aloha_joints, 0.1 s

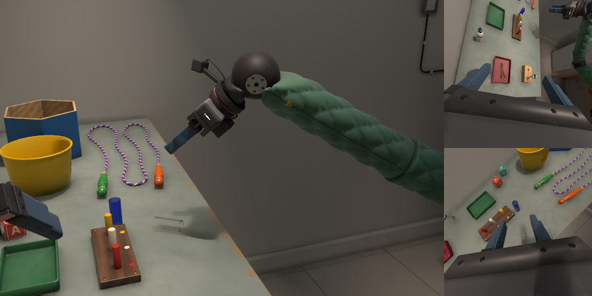R joints 49 43 -28 99 -132 75 19, 945 -368 193, 72 17 -67, 20 -98 -4, 50. L joints 59 42 -34 105 -87 82 7, 807 171 291, 22 -72 -66, -75 -56 36, 110. Torso joints 584. Camera 472 396 518, 41 -84 -35, -90 -44 -1
[1.031, 0.732, -0.595, 1.834, -1.521, 1.431, 0.116, 1.00, 0.855, 0.758, -0.485, 1.731, -2.302, 1.316, 0.326, 0.45, 0.584]

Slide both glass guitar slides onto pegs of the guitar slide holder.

[1.031, 0.732, -0.594, 1.835, -1.521, 1.430, 0.116, 1.00, 0.872, 0.703, -0.533, 1.644, -2.368, 1.268, 0.304, 0.45, 0.584]
